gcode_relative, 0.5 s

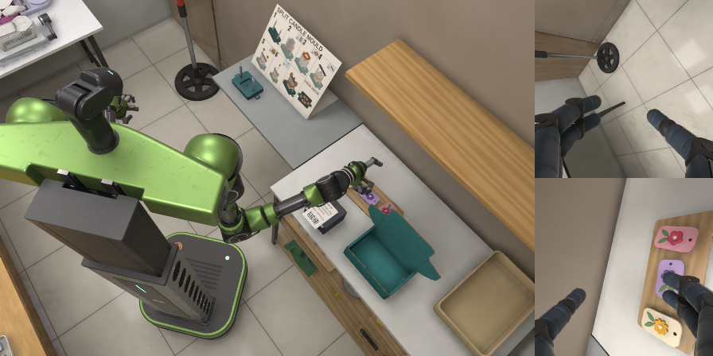R 401 -684 958, 37 -64 -67, -75 22 -63, 88, tips 0 -53 145, 12 52 147, -12 52 147. L 580 392 806, 60 7 -80, -79 -9 -60, 53, tips 0 36 145, 12 -34 147, -12 -34 147. Base. Camera -329 -442 2271, 43 9 -90, 23 -97 1

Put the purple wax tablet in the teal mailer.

T1 G91 G1 X-8.2 Y-17.9 Z-58.1 A27.6 B14.3 C0.3 S88.3
T2 G91 G1 X0.1 Y-0.7 Z0.3 A0.0 B0.0 C0.0 S53.0
